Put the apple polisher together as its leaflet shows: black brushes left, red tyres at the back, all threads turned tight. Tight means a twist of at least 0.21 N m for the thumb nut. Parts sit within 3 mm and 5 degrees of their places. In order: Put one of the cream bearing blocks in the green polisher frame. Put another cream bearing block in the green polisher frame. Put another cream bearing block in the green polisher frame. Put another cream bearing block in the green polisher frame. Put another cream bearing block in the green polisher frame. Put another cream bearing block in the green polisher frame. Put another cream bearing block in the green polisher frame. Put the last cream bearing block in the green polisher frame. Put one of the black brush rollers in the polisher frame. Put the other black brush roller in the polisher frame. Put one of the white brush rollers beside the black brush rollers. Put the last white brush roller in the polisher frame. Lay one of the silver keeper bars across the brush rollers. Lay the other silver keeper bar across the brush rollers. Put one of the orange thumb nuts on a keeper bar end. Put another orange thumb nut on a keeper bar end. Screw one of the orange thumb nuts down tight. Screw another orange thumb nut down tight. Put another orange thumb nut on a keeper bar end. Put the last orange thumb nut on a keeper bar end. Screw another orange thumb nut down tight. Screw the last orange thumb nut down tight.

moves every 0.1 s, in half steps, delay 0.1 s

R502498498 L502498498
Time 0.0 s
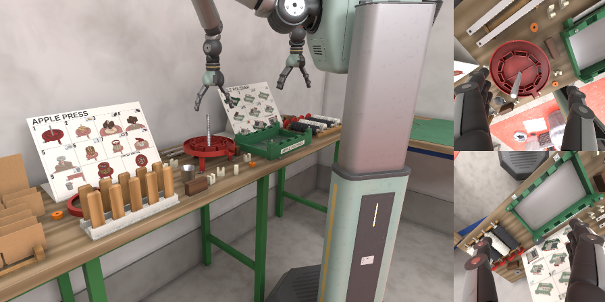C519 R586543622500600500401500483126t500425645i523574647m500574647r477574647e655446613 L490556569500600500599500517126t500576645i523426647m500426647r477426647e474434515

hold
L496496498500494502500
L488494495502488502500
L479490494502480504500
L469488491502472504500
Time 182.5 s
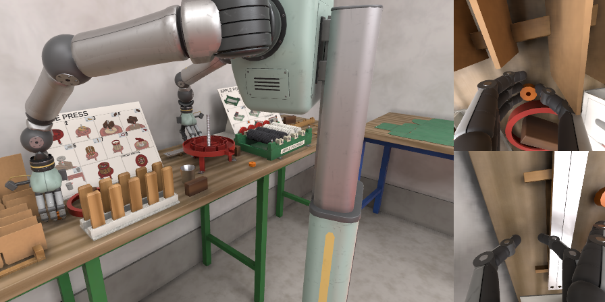C519 R454609612500600500567500426028t500476645i523601630m500522647r477601631e509502572 L372613451500600500451500587019t500518645i523487645m500481647r477483646e424501411

R508494499502498500500
R518488504504498500500
R533484514508496499500
R546484521511496495500
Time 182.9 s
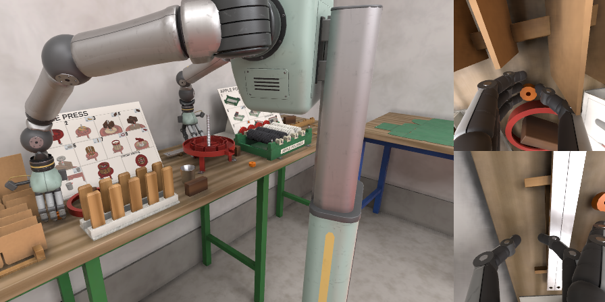C519 R457608614500600503569502427028t500476645i523601630m500522647r477601631e513499576 L372613451500600500451500587019t500518645i523487645m500481647r477483646e424501411

R557488528513498489500e525494515
R565492531516500486500e521498510
R569496532516500484500e515500508
R569496532516500484500
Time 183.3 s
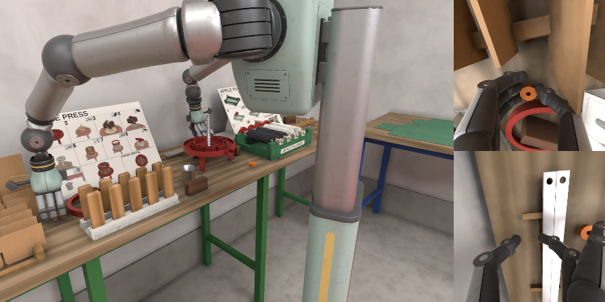C519 R469606621508599512570504428028t500476645i523601630m500522647r477601631e519497579 L372612451500600500451500587019t500518645i523487645m500481647r477483646e424501411

R567498529514500485500
R561498529511500487500
R552502526509500491500e514514503
R536504518e510518505
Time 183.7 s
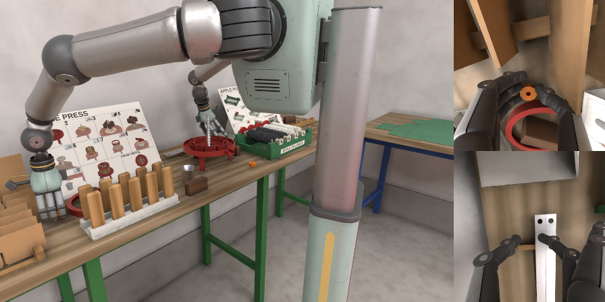C519 R482606628518596522570503429028t500476645i523601630m500522647r477601631e523496582 L372612451500600500451500587019t500518645i523487645m500481647r477483646e424501411

R525504511
R515502506
hold
hold
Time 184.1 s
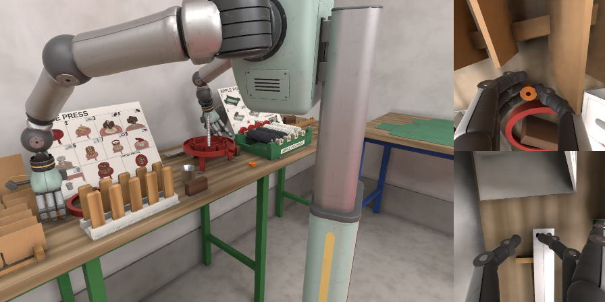C519 R487608631518596523570504429028t500476645i523601630m500522647r477601631e527497583 L372613451500600500451500587019t500518645i523487645m500481647r477483646e424501411

hold
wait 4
R500496498
hold
hold
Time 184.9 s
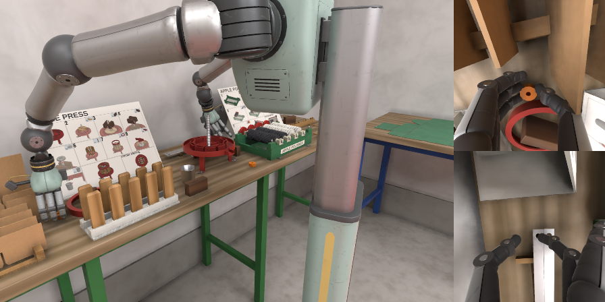C519 R487608631518596523570504429028t500476645i523601630m500522647r477601631e527497583 L372613451500600500451500587019t500518645i523487645m500481647r477483646e424501411

hold
R500500500
R498504504
R498506502
R498506500
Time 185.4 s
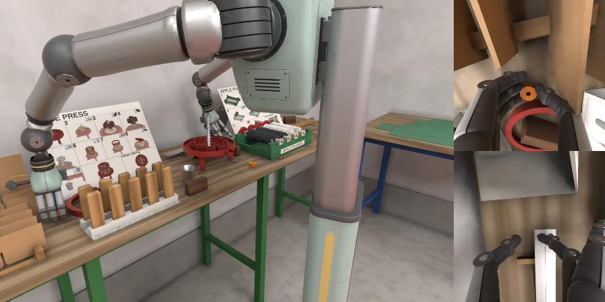C519 R486609632518596523570504429028t500476645i523601630m500522647r477601631e526498582 L372613451500600500451500587019t500518645i523487645m500481647r477483646e424501411

hold
R500502498
R500502500
R498502502
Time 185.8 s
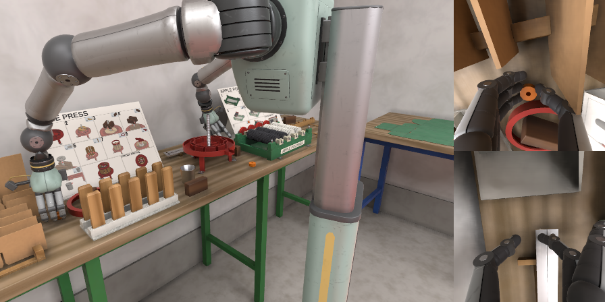C519 R485609632518596523570503429028t500476645i523601630m500522646r477601631e524499582 L372612450500600500451500587019t500518645i523487645m500481647r477483646e424501411

R495500506
R495500506m500499500
R495500506
R496500504
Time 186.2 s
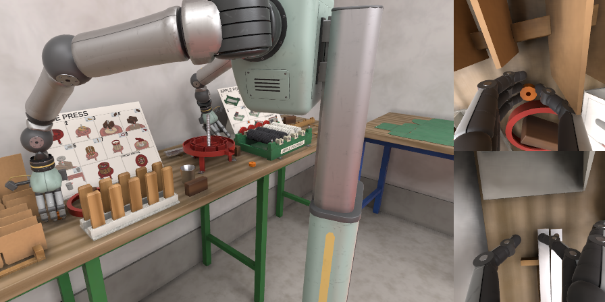C519 R484609633518596523570503429029t500476645i523601630m500523647r477601631e523500581 L372613450500600500451500587019t500518645i523487645m500481647r477483646e424501411

R498498502
hold
R500498498
hold
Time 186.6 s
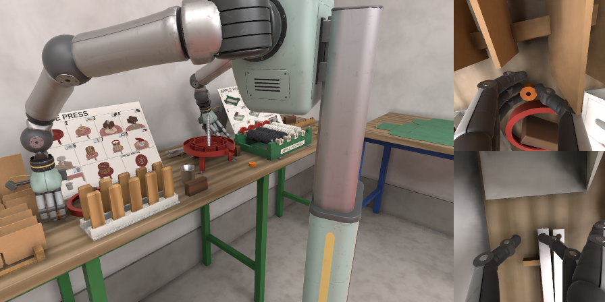C519 R484609634518596523570503429029t500476645i523601630m500523646r477601631e521501580 L372613451500600500451500587019t500518645i523487645m500481647r477483646e424501411

Rm500498500
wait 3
R500496498
hold
R498496500
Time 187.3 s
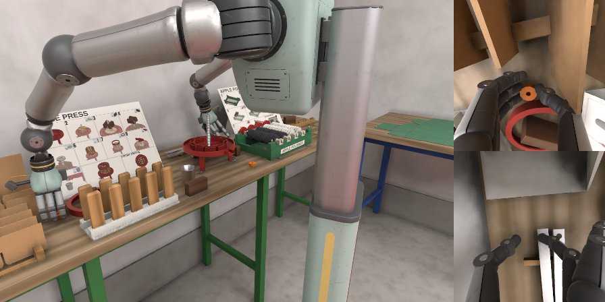C519 R483609635518596523570503429028t500476645i523601630m500522647r477601631e521501580 L372613451500600500451500587019t500518645i523487645m500481647r477483646e424501411

R498496502
R496498504
R495498506
R496496504m500500501
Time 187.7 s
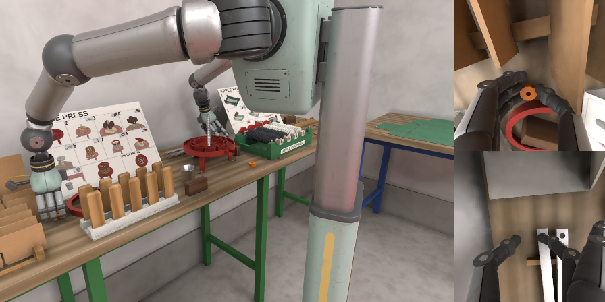C519 R482609636518596523570504429027t500476645i523601630m500521647r477601631e520502579 L372613451500600500451500587019t500518645i523487645m500481647r477483646e424501411

hold
hold
R504498496m500500499
hold
hold
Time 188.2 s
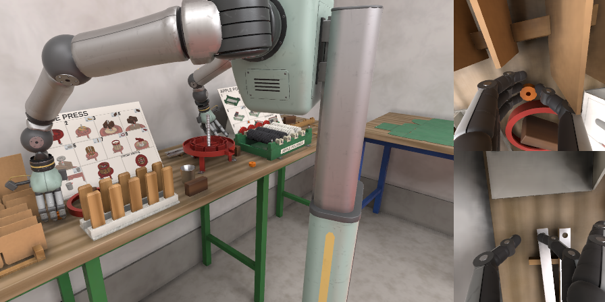C519 R482609636518596523570504429028t500476645i523601630m500522647r477601631e518502578 L372613451500600500451500587019t500518645i523487645m500481647r477483646e424501411

hold
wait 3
R504496496
hold
hold
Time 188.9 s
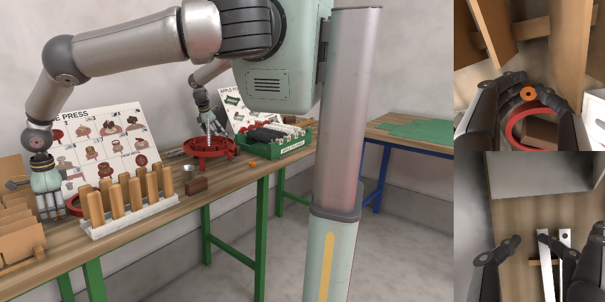C519 R482609636518596523570504429028t500476645i523601630m500522646r477601631e519502578 L372613451500600500451500587019t500518645i523487645m500481647r477483646e424501411

hold
R500498498
R498498500
R496498504
R493498505
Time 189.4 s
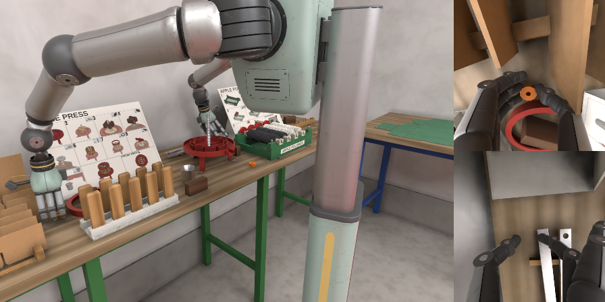C519 R481609637518596523570504429028t500476645i523601630m500522646r477601631e518503578 L372613451500600500451500587019t500518645i523487645m500481647r477483646e424501411

R491498505
R491498505
R494498503
R494496503
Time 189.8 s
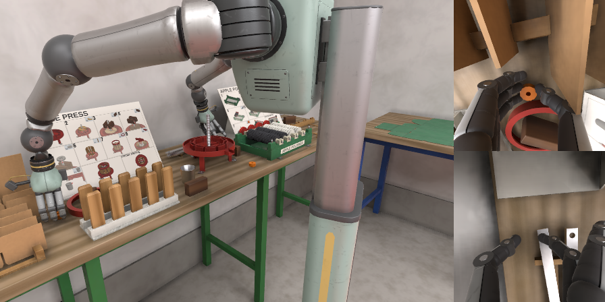C519 R479609639518596523570503429028t500476645i523601630m500522646r477601631e511508572 L372613451500600500451500587019t500518645i523487645m500481647r477483646e424501411

R494496501
R496496498
R500496496
Rm500499501
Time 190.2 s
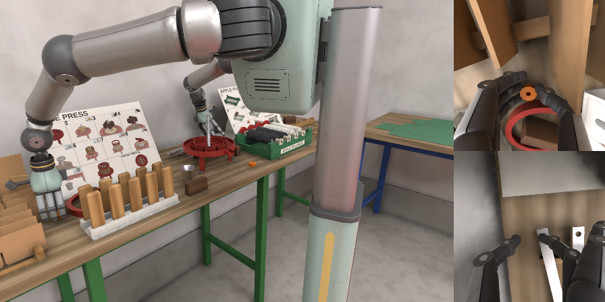C519 R477609640518596523570503429028t500476645i523601630m500522646r477601631e508511568 L372613451500600500451500587019t500518645i523487645m500481647r477483646e424501411

R507492495
R507486493e498498500
R507480487498500502500m500499500
R507474477491496505500m500500499
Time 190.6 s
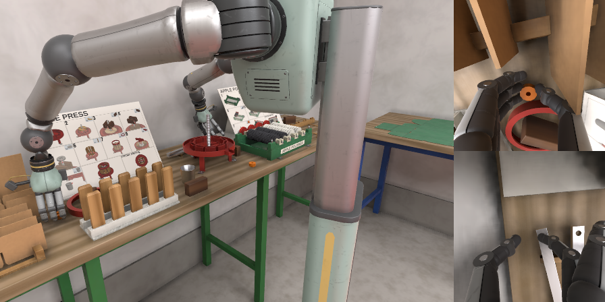C519 R477608640518596523570504429028t500476645i523601630m500522647r477601631e509510570 L372613451500600500451500587019t500518645i523487645m500481647r477483646e424501411

R500470464485490510500
R497472455480488516500
R495476453476486518500
R493480455476486518500
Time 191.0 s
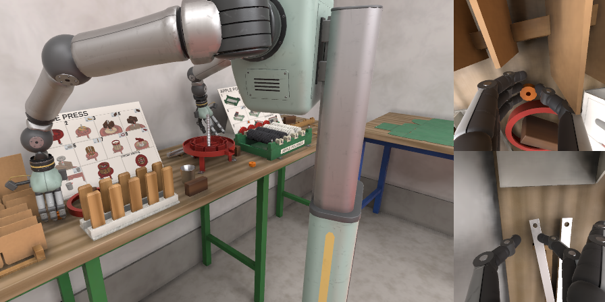C519 R476603633508599512575502433028t500476645i523601630m500522646r477601631e523499581 L372612451500600500451500587019t500518645i523487645m500481647r477483646e424501411

R494484463481490512500
R497488475487494507500
R500494486
R501496492498498502500
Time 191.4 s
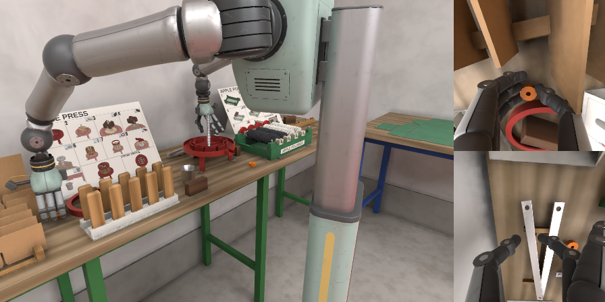C519 R475600627501600500579500439028t500476645i523601630m500522646r477601631e528497583 L372613451500600500451500587019t500518645i523487645m500481647r477483646e424501411

hold
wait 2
R502498496
hold
R502500496
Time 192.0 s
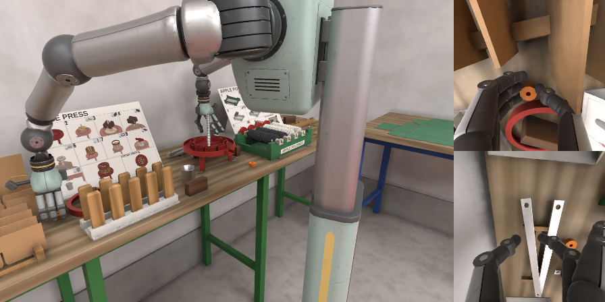C519 R475600626500600500579500439028t500476645i523601630m500522646r477601631e528497584 L372613451500600500451500587019t500518645i523487645m500481647r477483646e424501411

hold
hold
hold
R494502485
R485510474500498500500t500501500m500499500r500502498
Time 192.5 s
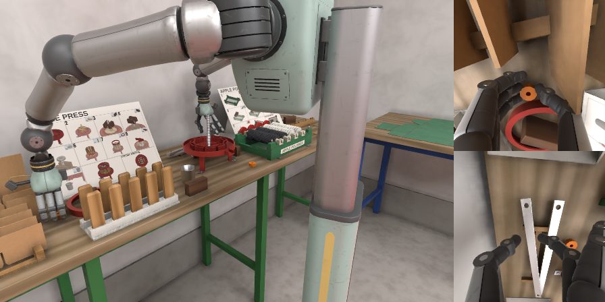C519 R475601626500600500579500439028t500476645i523601630m500522646r477601631e528497583 L372613451500600500451500587019t500518645i523487645m500481647r477483646e424501411

R474520459500496500500t500503499i500501499m500496499r500501499
R469524450500496500500t500501500m500499500r500502498
R467522448500496500500t500503499m500496499r500502498
R467518452502496500500t500500501i500502498m500501500r500503497
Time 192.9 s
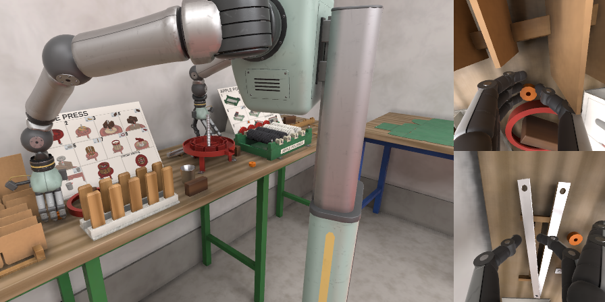C519 R468606618500600500581500441024t500478645i523601631m500520646r477600631e524500582 L372613451500600500451500587019t500518645i523487645m500481647r477483646e424501411

R471514455t500500501
R474508459t500499500m500502501
R478506465i500503497
R483504472r500504497
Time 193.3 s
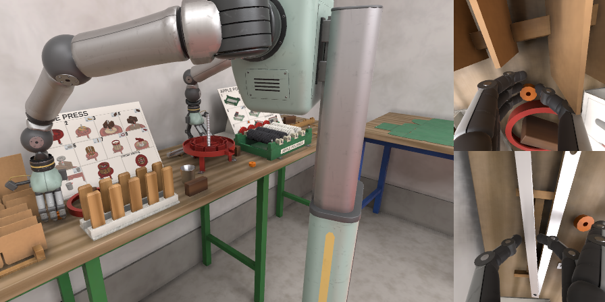C519 R463609610500600500582500442025t500478645i523601631m500520646r477600631e522501580 L372613451500600500451500587019t500518645i523487645m500481647r477483646e424501411

R488504481
R493504487t500502500i500502498m500498500r500502498
R497504494t500505500m500495500
R500504498m500495500
